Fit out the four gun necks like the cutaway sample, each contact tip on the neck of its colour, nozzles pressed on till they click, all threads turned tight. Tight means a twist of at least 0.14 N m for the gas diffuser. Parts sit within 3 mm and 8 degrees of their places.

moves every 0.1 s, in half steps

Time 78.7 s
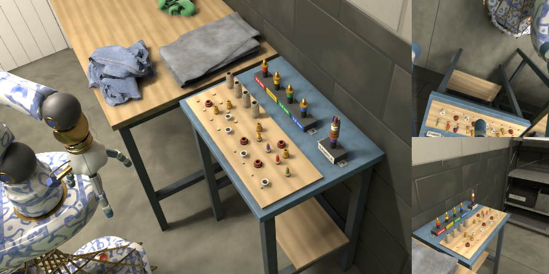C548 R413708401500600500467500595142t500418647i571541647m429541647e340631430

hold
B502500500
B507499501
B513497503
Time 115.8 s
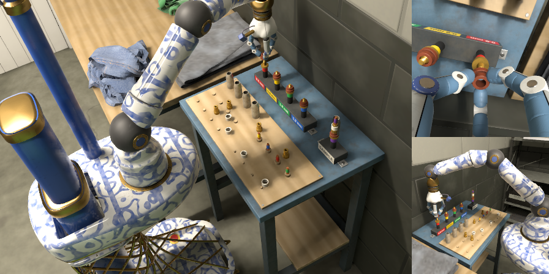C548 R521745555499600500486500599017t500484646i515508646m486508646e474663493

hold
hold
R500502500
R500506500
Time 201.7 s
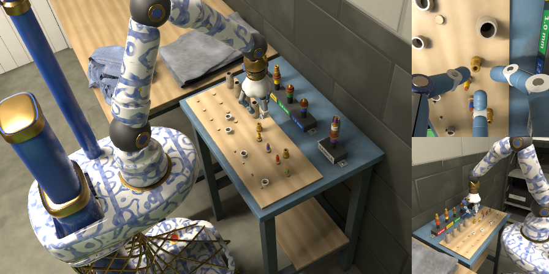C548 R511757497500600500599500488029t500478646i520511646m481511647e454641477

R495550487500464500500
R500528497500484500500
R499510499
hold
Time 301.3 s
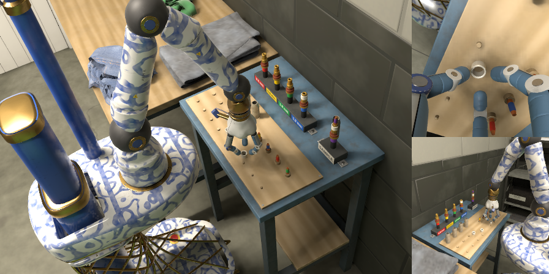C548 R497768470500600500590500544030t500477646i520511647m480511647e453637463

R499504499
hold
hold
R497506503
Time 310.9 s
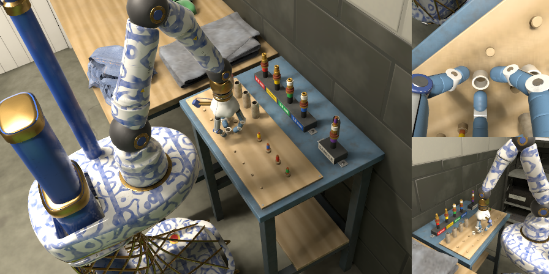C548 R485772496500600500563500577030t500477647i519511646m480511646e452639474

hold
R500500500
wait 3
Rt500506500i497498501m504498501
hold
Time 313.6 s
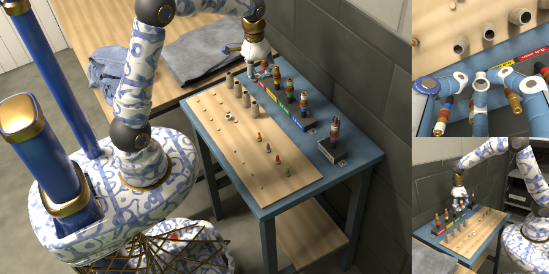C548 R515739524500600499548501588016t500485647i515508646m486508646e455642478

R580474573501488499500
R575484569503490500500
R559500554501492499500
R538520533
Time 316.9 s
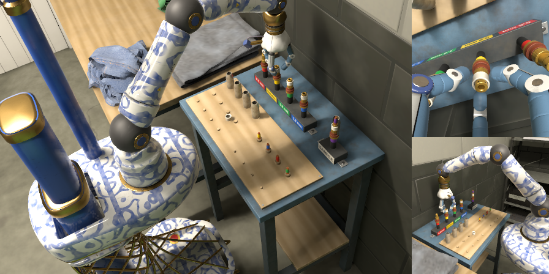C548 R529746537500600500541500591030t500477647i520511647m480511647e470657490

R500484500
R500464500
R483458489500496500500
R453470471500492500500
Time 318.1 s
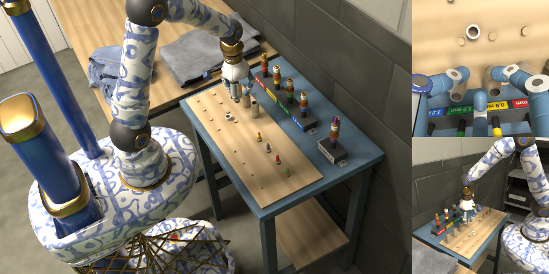C548 R494756516501600500521500598030t500477647i520511647m480512646e451639475

R444560466499490501500
R464554480
R484540490
R496518496500498500500
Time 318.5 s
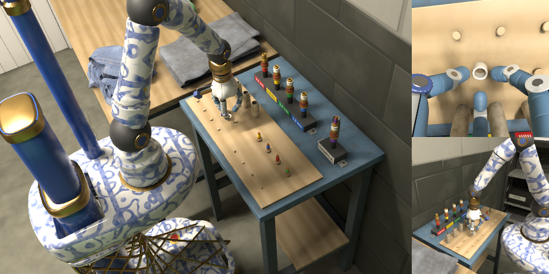C548 R486767512500600500517500599030t500477647i520511647m480512646e452640477

R499504499
hold
hold
R501506501
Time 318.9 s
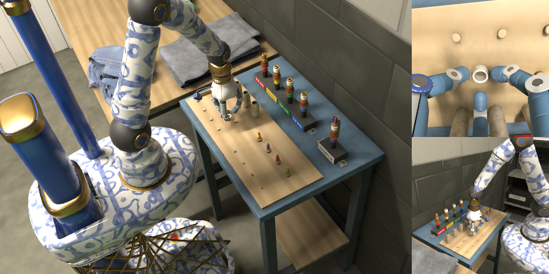C548 R485768512500600500516500599030t500477647i520511647m480512646e452640477

R501516501
R500522500
R500522500
R500514500
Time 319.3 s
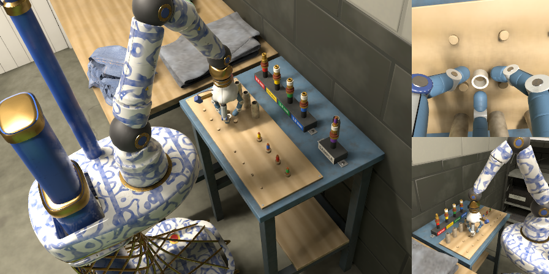C548 R485772512500600500516500599030t500477647i520511647m480512646e454642479

hold
hold
hold
Rt500505500i495497500m504498500
hold
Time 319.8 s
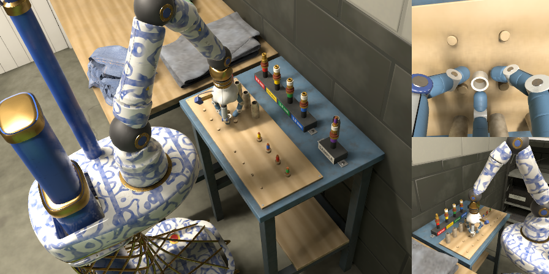C548 R485772512500600500516500599029t500478647i519511647m480511646e455642480

Rt500505500i495497500
Rt500505500i495497500m504498500
Rt500505500i495497500m504498500
Rt500503500i497498500m504498500
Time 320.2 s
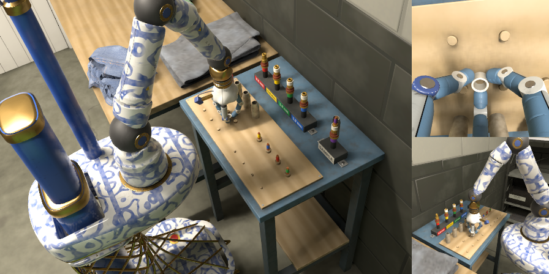C548 R485772512500600500516500599019t500483647i514508648m484510647e454642480

Rt500503498i495497497m503498498
Rt500506497i492495495m507496496
R500494497
R499482499i493496496
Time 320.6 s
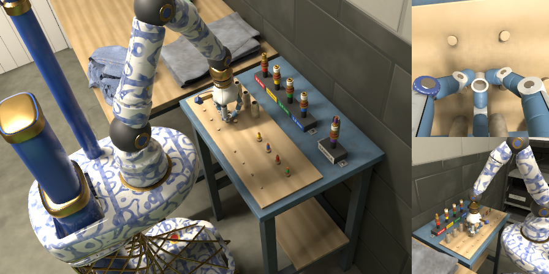C548 R485772512500600500516500599017t500484647i513507647m485509646e454642479

R500470500
R501460501
R507448507m506496497
R518436522
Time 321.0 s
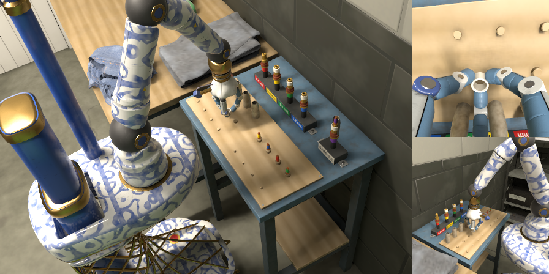C548 R486764512501600500516500599017t500484647i513507647m485509646e450639475

R532430542
R547434558
R556440569
R560446576
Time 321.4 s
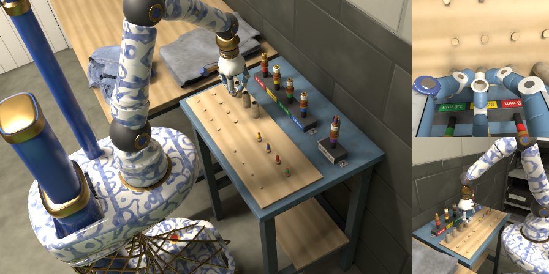C548 R495750523500600500516500599017t500484647i513507647m485509646e450639476

R563452579501500501500e531528543
R563456579
R564460580
R566464582
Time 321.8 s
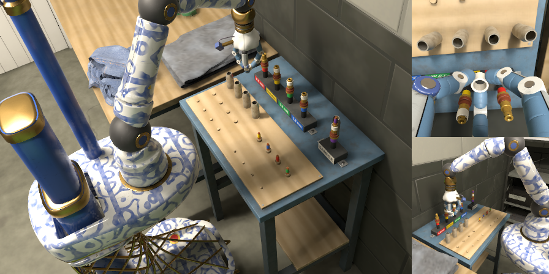C548 R506741537499600500516500599017t500484647i513507647m485509646e457646485

R564474580
R561484575
R547502558
R528522535
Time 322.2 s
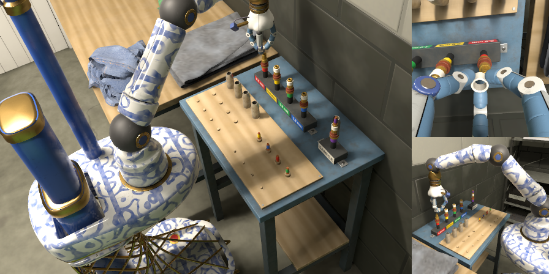C548 R520736553499600500516501599017t500484647i513507647m485509646e466658495

R513526515
R504514504
Ri493497497
hold
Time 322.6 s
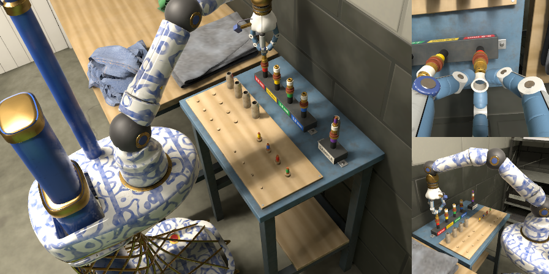C548 R521740555500600500516500599017t500484647i513507647m485509646e468661497

hold
R497506500
R494510500
R496512499
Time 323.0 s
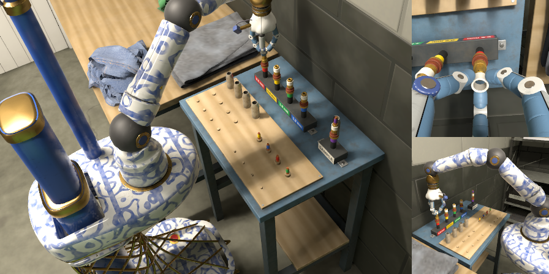C548 R521741555500600500516500599017t500484647i513508647m485509646e468661497

R499512499
R499516499
R500520500
R500520500
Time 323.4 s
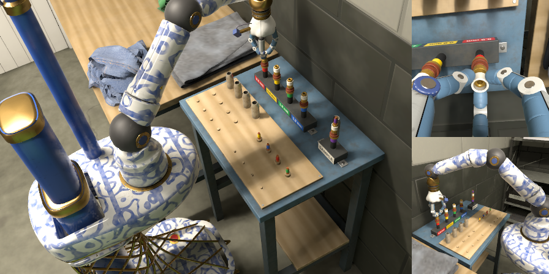C548 R520744555500600500516500599017t500484647i513508647m485509646e468661497

R500518500
R500512500
R500504500
hold
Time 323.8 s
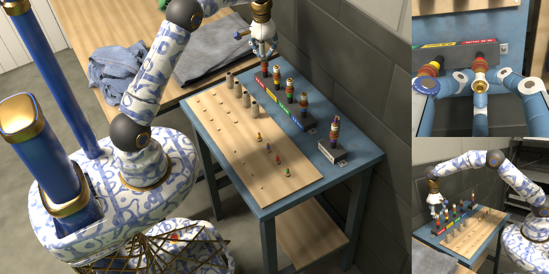C548 R520747555500600500516500599017t500484647i513508647m485509646e468662498

hold
Rt500503499i497498499m503498499
R500500500t500499500i499500500m501500500
Ri501500500m499500500
Rt500498500i501501500m499501500
Rt500498500i502501500m498501500
Rt500497500i503502500m497502500
Rt500495500i505503500m496502500
Rm498501500
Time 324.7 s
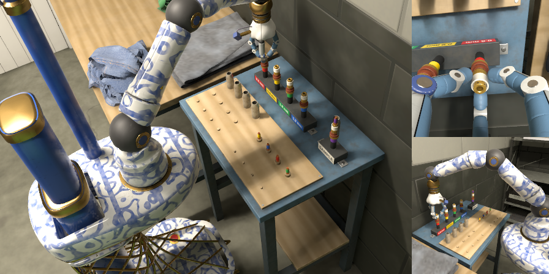C548 R520747555500600500516500599025t500480647i517510647m481511647e468662498

Rt500498500
hold
R500498500
R500496500
R500484500
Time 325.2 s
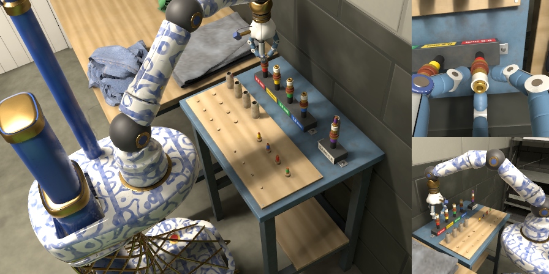C548 R520746555500600500516500599030t500478647i520511647m480512647e468662498

R500466500
R500456483
R502458452
R502470422
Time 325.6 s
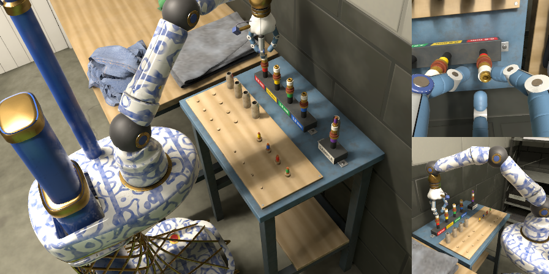C548 R520739551500600501516499599030t500478647i520512647m480512647e467657494

R502484402500498500500
R503498392
R503506390497498500500
R501512391
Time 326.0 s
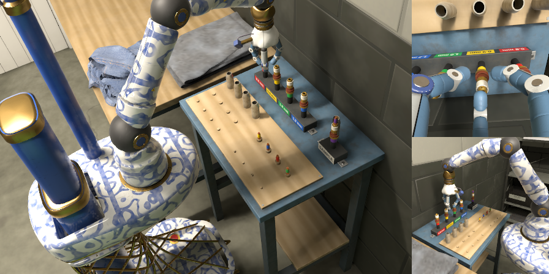C548 R521738530501600501515499599030t500478647i520512647m480512647e463647481

R500514392499498501500
R501516391
R501518391
R503520392
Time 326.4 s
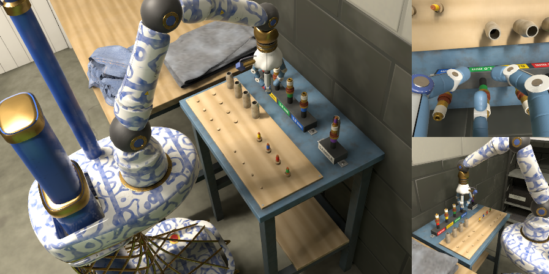C548 R521742508500600501514499599030t500478647i520512647m480512647e459641471

R503522392497498500500
R502526394
R500528395
R500532395
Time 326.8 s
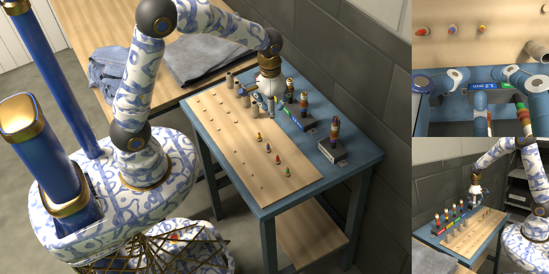C548 R521746488500600500513500599030t500478647i520512647m480512647e458639463

R503534395500498500500
R502540402
R501544412
R500546434
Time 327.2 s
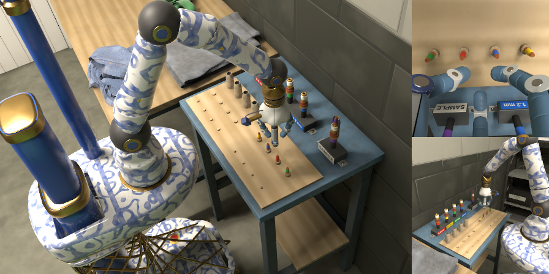C548 R521755465500600501512499599030t500478647i520512647m480512647e461640457

R500546459497500500500e527514501
R501536482
hold
R500504500
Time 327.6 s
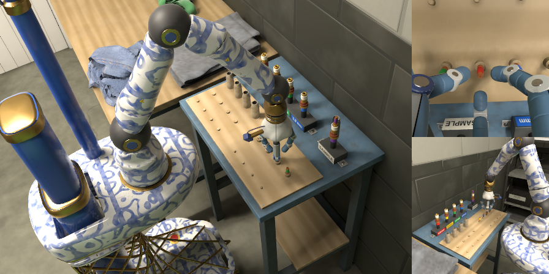C548 R521762460500600500512500599030t500478647i520512647m480512647e465642457

hold
hold
hold
R500506500t500504500i496498500m502499500
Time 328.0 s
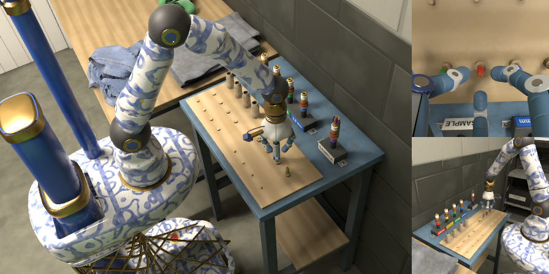C548 R521763460500600500512500599030t500478647i520512647m480512647e465642457

R500514500t500502499i497498498m502499499
R500522500t500506498i492495497m507496498
R500526500t500502500i498499500m503498500
R500528500t500503499i497498499m503498499
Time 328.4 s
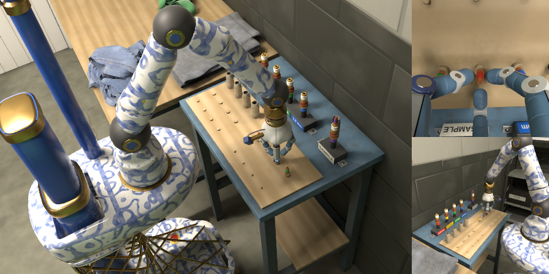C548 R521767460500600500512500599019t500483646i514508645m485509645e468644457

R500526500t500499501i502501501m499500501
R500516500m500500501
Rt500499501
hold
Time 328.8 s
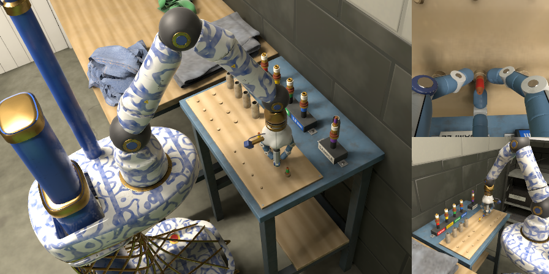C548 R521770460500600500512500599020t500482647i516509646m484509647e471645458

hold
Rt500503500i498499501m503499500
Rt500505500i496498501m505497500
Rt500505500i496498500
Rt500505500i495497500m505497500
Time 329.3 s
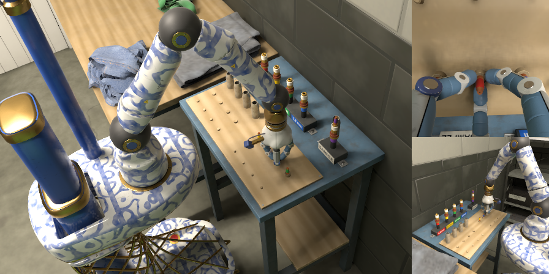C548 R521770460500600500512500599012t500487647i513507647m489507647e471645458

Rt500503499i495497498m504498498
Rt500506497i491495496m508495496
R500498500t500506497m508495495
R500490500m507496496
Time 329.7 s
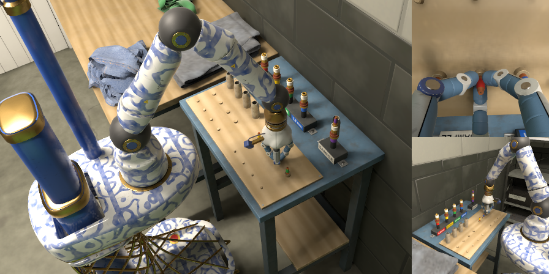C548 R521770460500600500512500599006t500489646i510506646m491505646e471645458

R500476500i493496496m507496496
R500462500t500506497
R500450503m508496496
R499442524
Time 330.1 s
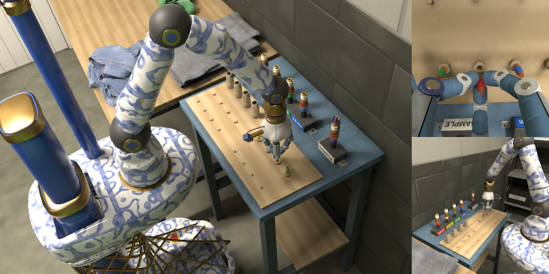C548 R521762461500600500512500599006t500489646i510506646m491505646e466642457

R500438550i492495495
R500442575t500507497i491494495m509495495
R501450592t500508496i490494494m510494494
R498458603
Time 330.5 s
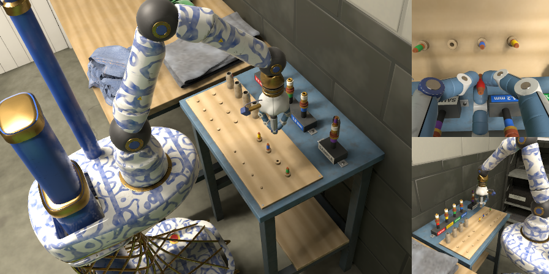C548 R521750477500600499512501599005t500489646i509505646m491505646e459639461

R498462606
R498466606
R500468608
R499470609
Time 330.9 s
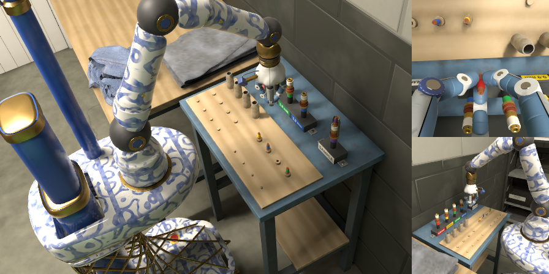C548 R521743499500600499512501599005t500489646i509505646m491505646e458640467

R499472609
R499474609503498500500
R499474609
R500476608
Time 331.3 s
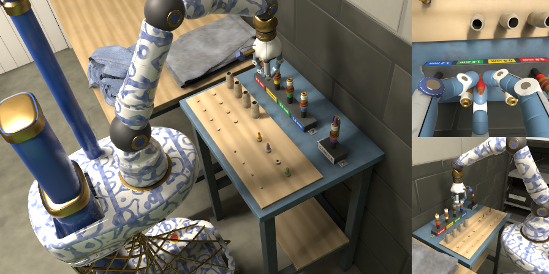C548 R521738519500600499512501599005t500489646i509505646m491505646e461644476

R499480609
R497484610
R497486608
R498490600
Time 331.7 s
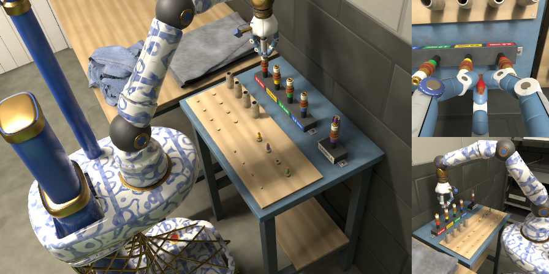C548 R521734544500600499512501599005t500489646i509505646m491505646e465652487

R499500588
R500514561
R499526533
R499520513
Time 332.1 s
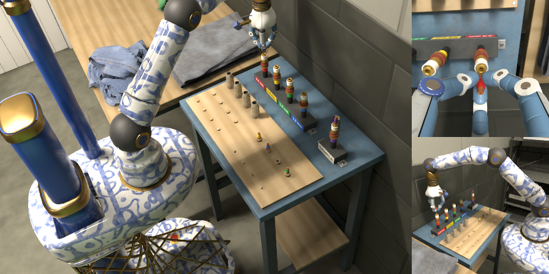C548 R521737555500600500512500599005t500489646i509505646m491505646e468660496

hold
hold
hold
R500502497
R498506496
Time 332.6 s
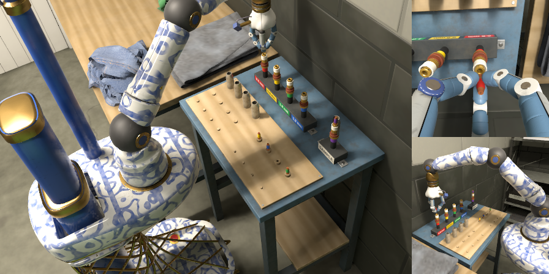C548 R521737555500600500512500599005t500489646i509505646m491505646e468660496

R498508496
R500510497
R500512500
R500512500
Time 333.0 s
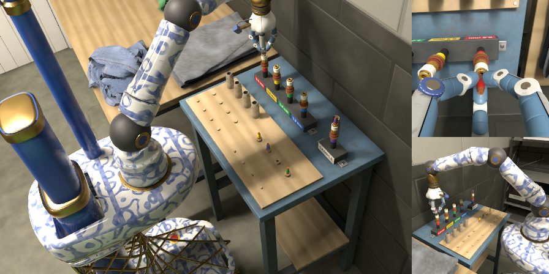C548 R521740555500600500512500599005t500489646i509505646m491505646e468660496

R500510500
R500510500
hold
R499502499
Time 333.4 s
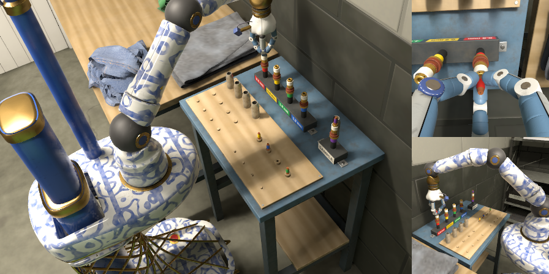C548 R521742555500600500512500599005t500489646i509505646m491505646e468661496

hold
hold
Rt500506497i493495496m507496496
Rt500502499i497498499m502499499
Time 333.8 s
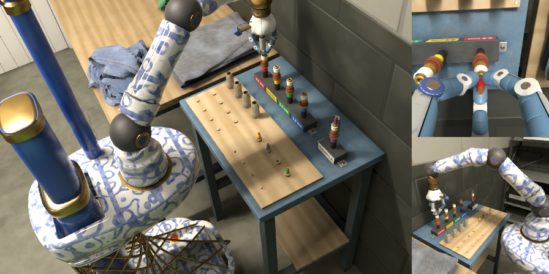C548 R521742555500600500512500599005t500489646i509505646m491505646e468660496

Rt500499500i501500500m499500500
Rt500498500i501501500m499500500
Rt500498500i502501500m499501500
Rt500498500m498501500
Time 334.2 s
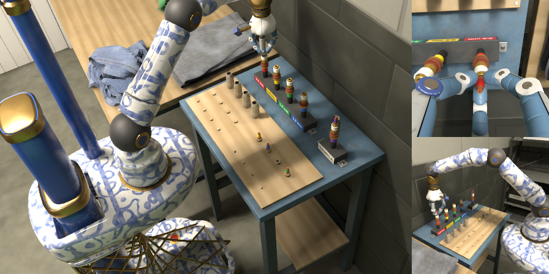C548 R521742555500600500512500599009t500487646i511507646m489506646e468660496

R500498500t500496500i504502500m496503500
Rt500496500
Rm497502500
Rt500498500i502501500m498501500
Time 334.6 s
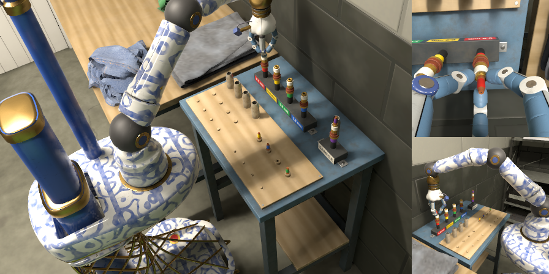C548 R521741555500600500512500599017t500484646i514508646m486508646e468660496

hold
R500498500
R500494500
R500476500
R500458494
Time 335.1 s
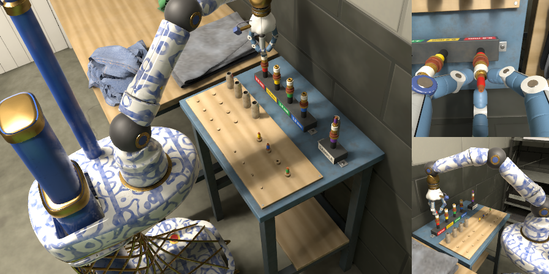C548 R521741555500600500512500599020t500482646i515509646m485509646e468660496

R496458469
R491470439
R488490414
R485508400
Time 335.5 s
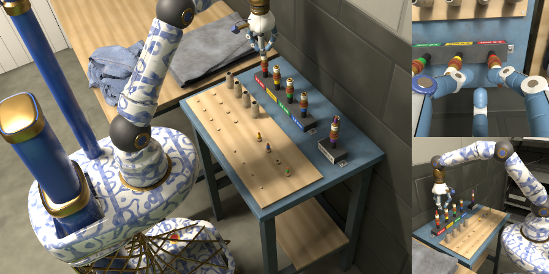C548 R519734544501600501512499599020t500482646i515509646m485509646e464651488

R483520393
R485526391499498501500
R485530394
R485532394
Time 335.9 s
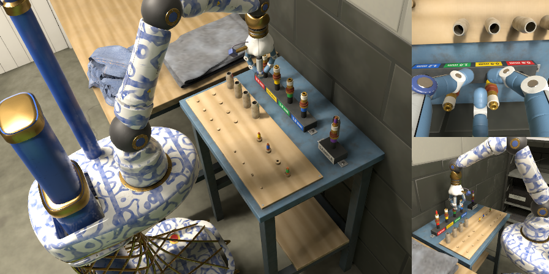C548 R516739522500600501511499599020t500482646i515509646m485509646e459643476

R483536396e476478464
R485538397
R485542400
R486546401497498500500
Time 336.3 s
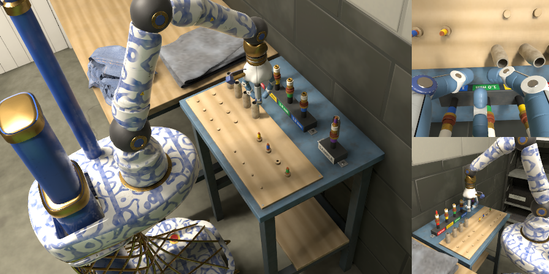C548 R512746503500600501511499599020t500482646i515509646m485509646e455639468

R488552411
R488556425
R492554451
R495546473
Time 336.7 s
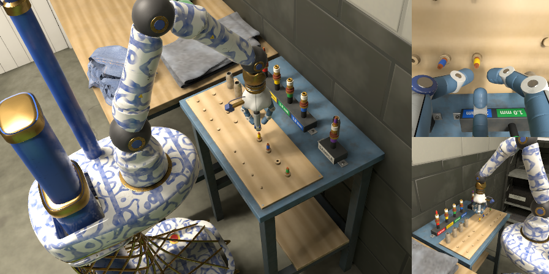C548 R510759485500600500509500600020t500482646i516509646m485509646e457639465

R498528493
R499510499
hold
hold
